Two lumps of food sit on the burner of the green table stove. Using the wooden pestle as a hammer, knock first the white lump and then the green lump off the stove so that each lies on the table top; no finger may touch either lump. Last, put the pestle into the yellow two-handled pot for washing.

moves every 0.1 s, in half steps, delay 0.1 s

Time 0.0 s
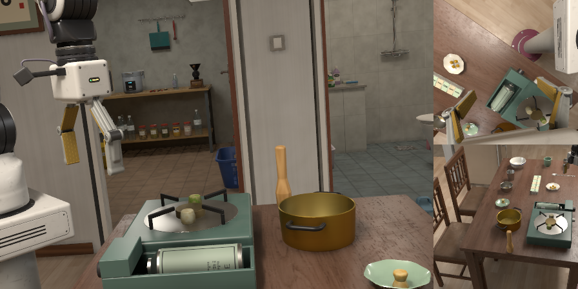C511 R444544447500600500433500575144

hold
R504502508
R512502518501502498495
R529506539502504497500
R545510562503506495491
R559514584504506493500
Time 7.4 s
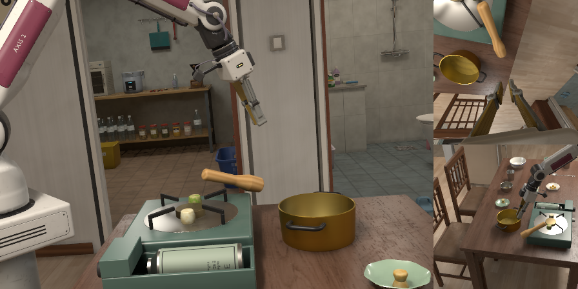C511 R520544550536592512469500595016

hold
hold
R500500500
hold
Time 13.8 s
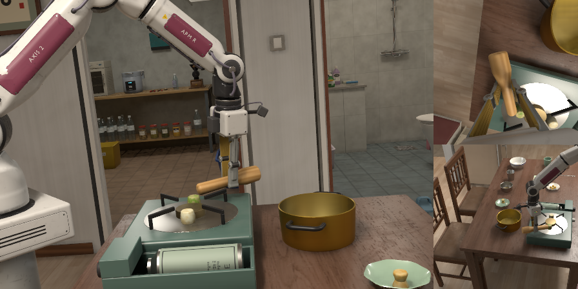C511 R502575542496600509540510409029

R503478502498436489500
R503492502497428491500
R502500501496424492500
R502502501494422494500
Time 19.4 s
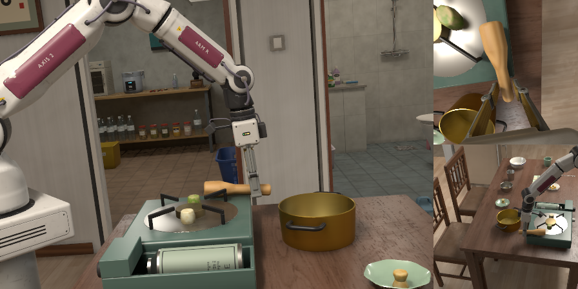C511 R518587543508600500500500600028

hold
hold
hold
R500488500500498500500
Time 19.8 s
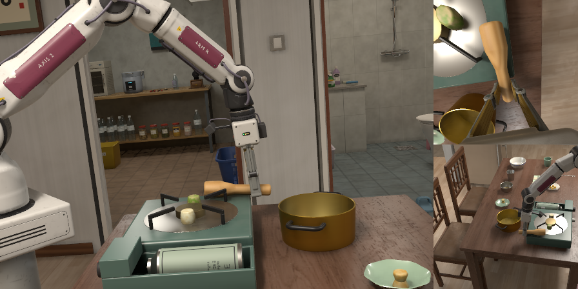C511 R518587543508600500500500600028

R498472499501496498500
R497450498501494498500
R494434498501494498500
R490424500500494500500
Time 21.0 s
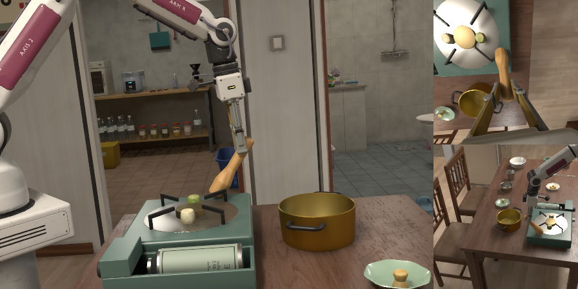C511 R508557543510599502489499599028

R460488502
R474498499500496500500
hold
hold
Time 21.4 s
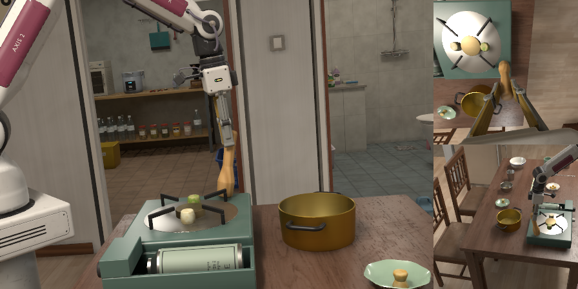C511 R502554544510599502486500599028

R500500500500500500490
R500500500500500500490
R500500500500500500490
hold
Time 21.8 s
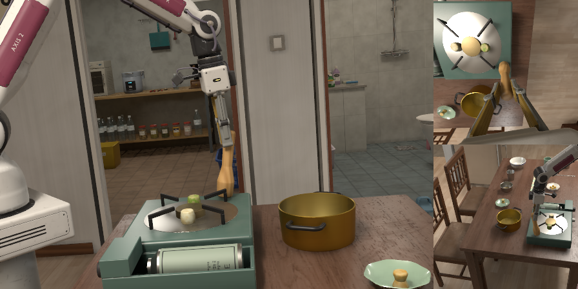C511 R502554544510599502486500599028

hold
hold
hold
hold
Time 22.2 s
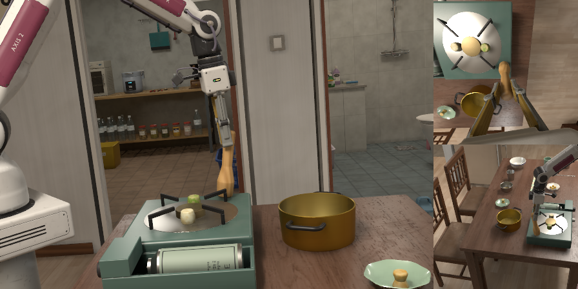C511 R502554544510599502486500599027

hold
R497500501499496497500
R496498499502492494500
R493496500502488489500
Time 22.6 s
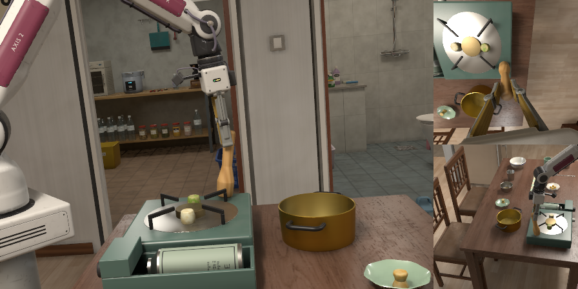C511 R502554544511599502485500599027

R492496497503486488500
R491496499503486488500
R492498497502486489500
R492500497502488489500
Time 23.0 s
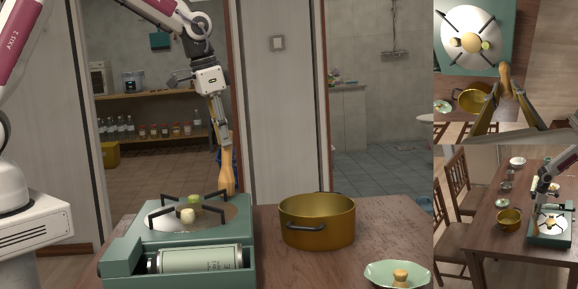C511 R500553543518598505477499597027

R492500497502490489500
R492502497504490491500
R494504498502490494500
R497506498501492496523
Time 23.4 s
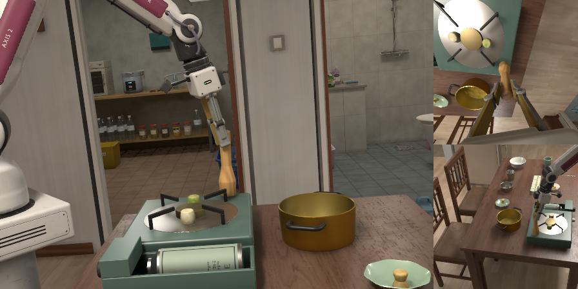C511 R499554543523597508470499595027

hold
hold
hold
hold
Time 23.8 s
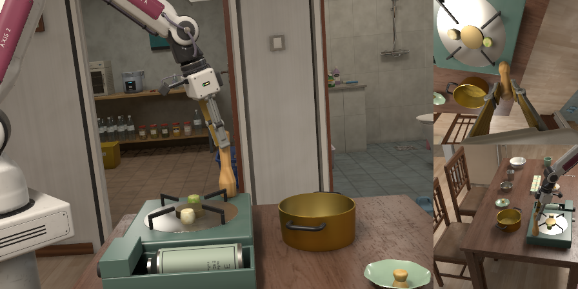C511 R499554543524597508467500595039

hold
hold
R502504501502500497500
R506510502503500492500
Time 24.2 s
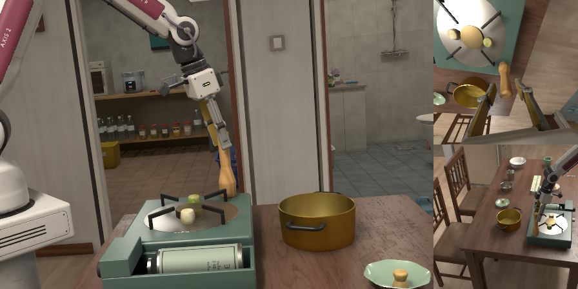C511 R499555543524597508468500595050

R511518502503500488500
R515524503506500485500
R512524503506500485500
R509518501503500488500
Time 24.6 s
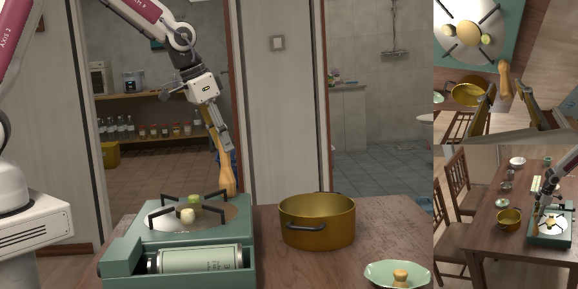C511 R501558543531594511467500595050

hold
R502504501
R502500501501500498500
R500500500501500498460
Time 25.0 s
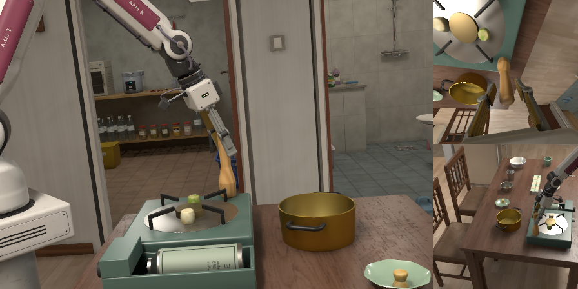C511 R501560543535593512468500595050

R500500500500500500460
R500500500500500500460
R502500501500500500460
R500500500500500500474
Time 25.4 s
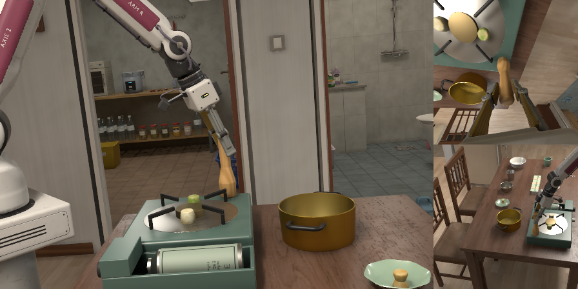C511 R501560544535593512467500595026

hold
hold
hold
hold
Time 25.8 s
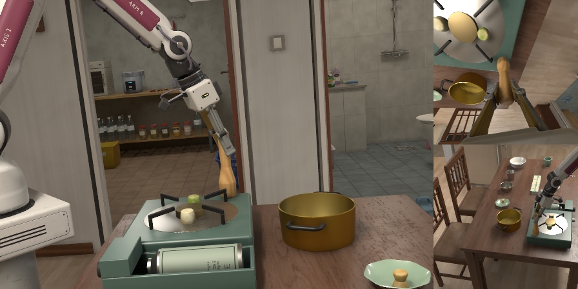C511 R501560544535593512468500595026

hold
R498488499
R498472496
R494444491
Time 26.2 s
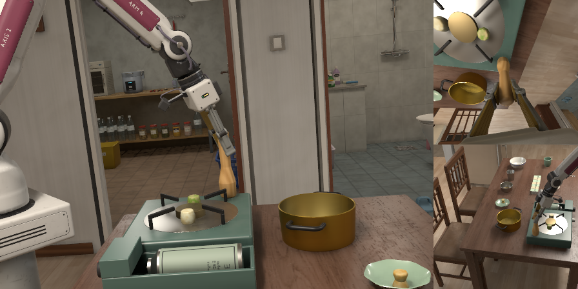C511 R501559543535593512468500595026

R486426481500502500500
R464430457501508498500
R443454428500514500500
R426480406500518500500
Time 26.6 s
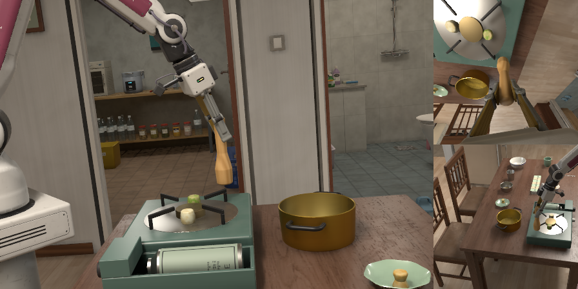C511 R498547539536593511470500595026

R422494401499520502500
R424500405499518502500
R430500414499516502500
R447500433499512502500
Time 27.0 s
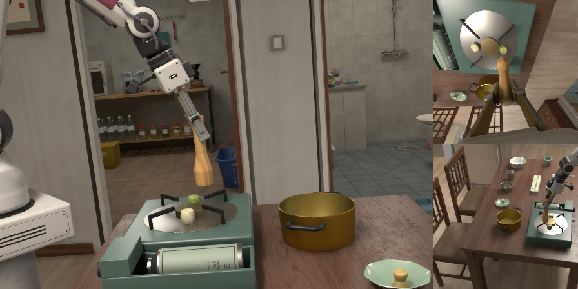C511 R484546522537592508480500598026

R464500454499510502500
R482500476
hold
hold
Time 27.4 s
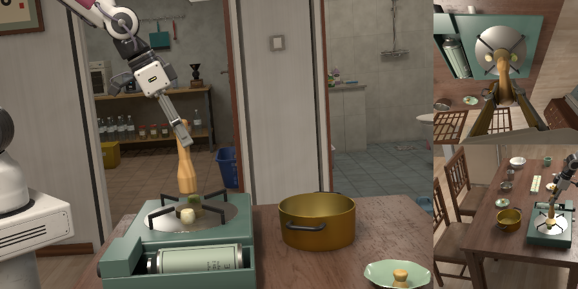C511 R478546515537593506486500599026

hold
R499514502
R498528503500498500500
R497542505
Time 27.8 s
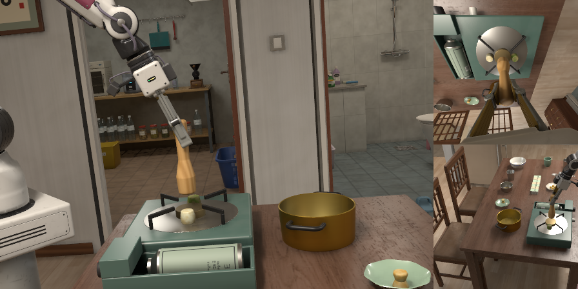C511 R478547515537593505486500599026

R497540505
R498528503
R500512490500502500500
R504502430500518500500
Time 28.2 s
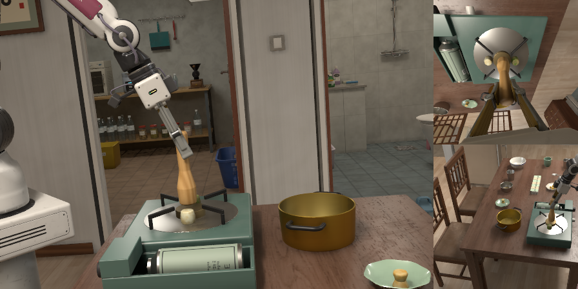C511 R478553515537593506485500599026

R506500359500538500500
R506500345500542500500
R501500395499528502500
R490500457
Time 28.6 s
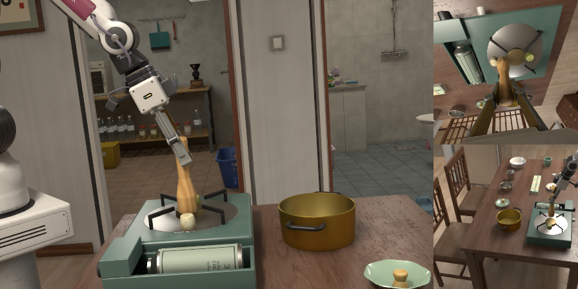C511 R479554495537593500503499600026

R472500495497502501500
R449504497498502499500
R427512482500508500500
R426520462500514500500
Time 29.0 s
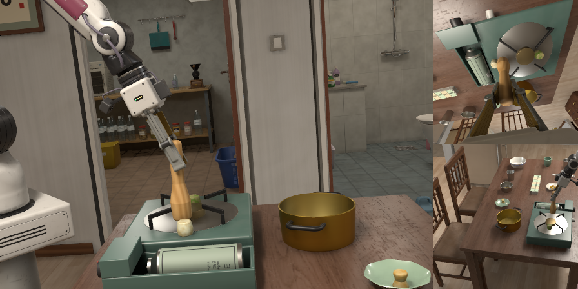C511 R473554492537593498506500600026

R445520453499516502500
R470514458499514502500
R486506474
R531500487
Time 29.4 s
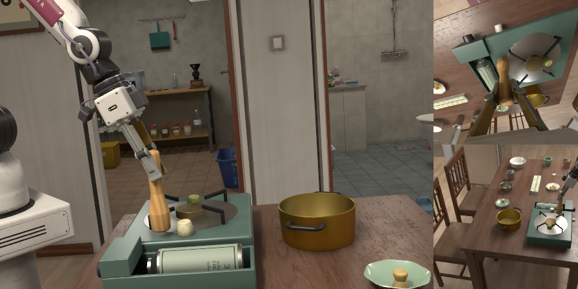C511 R464557485537593495515500599026

R594498493500498500500
R656500494500496500500
R683500493500494500500
R689500492
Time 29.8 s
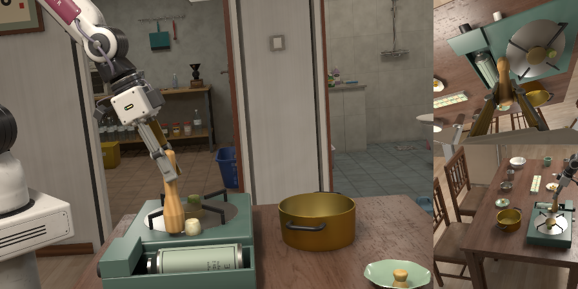C511 R481557484535593495514500599026

R687498491501496496500
R657498493
R597498496501498496500
R542498499
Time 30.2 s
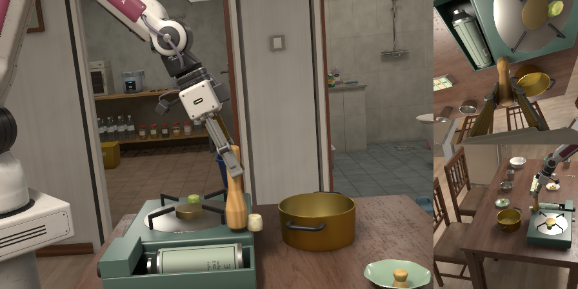C511 R511557482535593496512500599026

hold
hold
hold
hold
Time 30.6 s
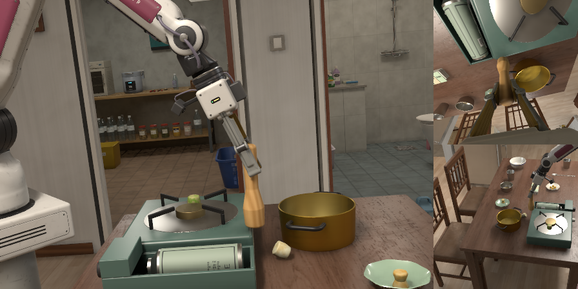C511 R514557482537593496512500599026

hold
R497486501
R494470506
R484440513500498500500
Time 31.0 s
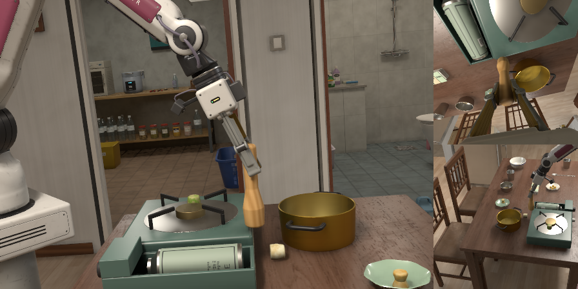C511 R513556482537593496512500599026

R469424525499496502500
R441434545499490502500
R415464565499484502500
R395490581500480500500
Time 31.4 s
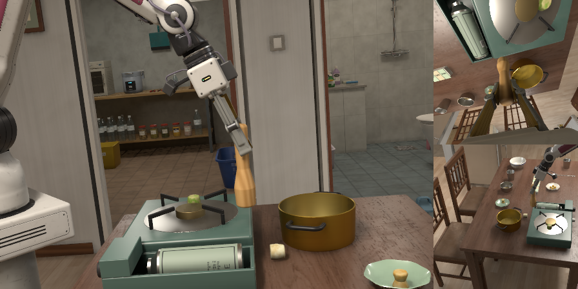C511 R507545487537593497508500600026

R390500585500478500500
R388502586502478501500
R394506583501480503500
R407520570501482503500
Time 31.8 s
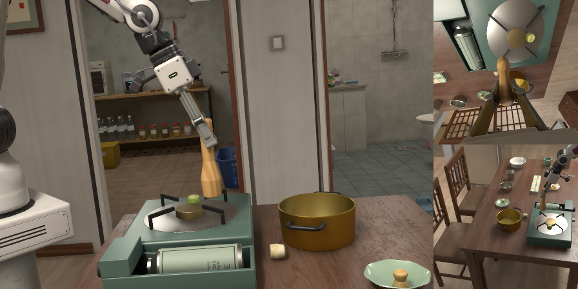C511 R488545502538593501496501600026

R429538556501486503500
R456546533
R480542515
R495526504
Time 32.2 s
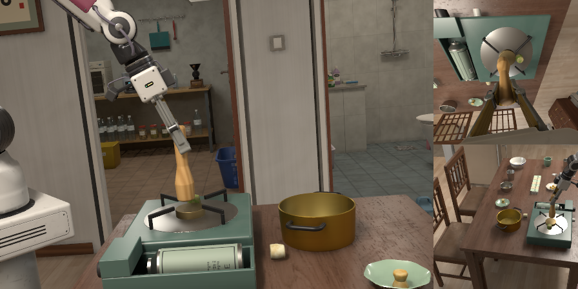C511 R476551511537593503488501599026

R504512512502496501500
R520502571500482500500
R537500641500466500500
R543500669500460500500
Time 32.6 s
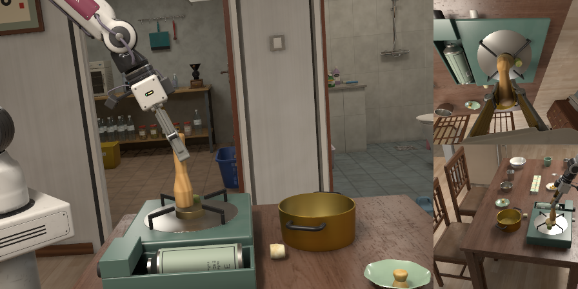C511 R478553517536593506483500599026

R528500620503472499500
R506500555
R481500511503494499500
R458504505503494499500
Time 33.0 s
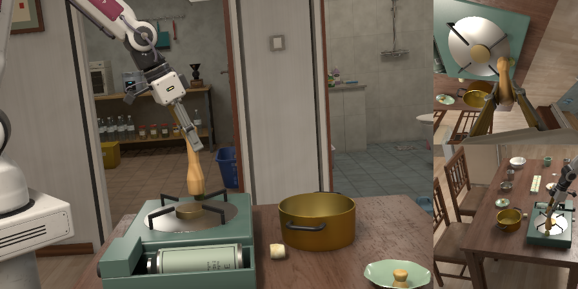C511 R482554536535593511468500595026

R437510522500488500500
R432518541500484500500
R448518552499482502500
R470514545501486503500
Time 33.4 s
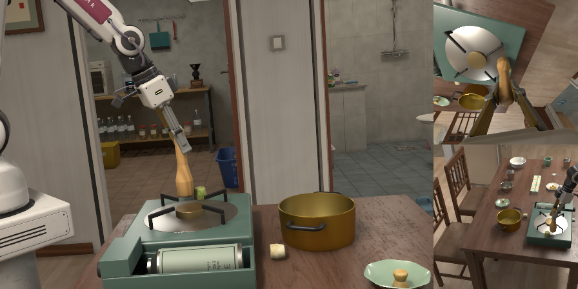C511 R472556541534593514461501592026

R488508528
R524502511502500501500
R593500498500508500500
R663500492500516500500
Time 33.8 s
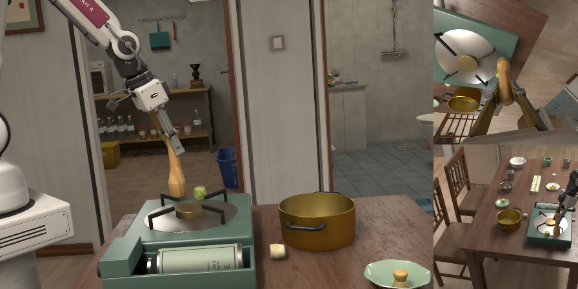C511 R472557545533593516458500591026

R696500488500520500500
R698500486499518497500
R683498486501516496500
R630500489501512496500
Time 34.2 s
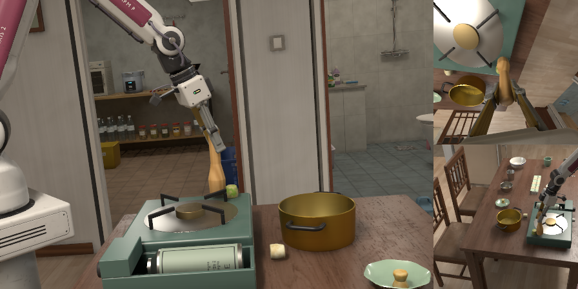C511 R504557544533594512467499594026

R569498494
hold
hold
R498498499498500499500
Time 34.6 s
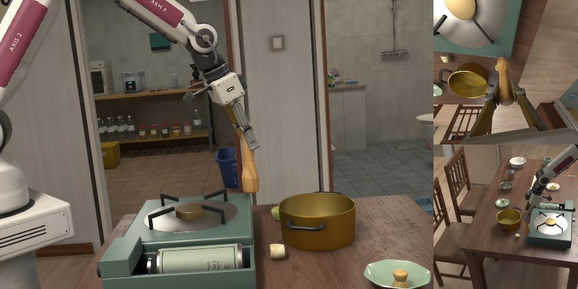C511 R516557542535593511471500596026

hold
hold
hold
hold
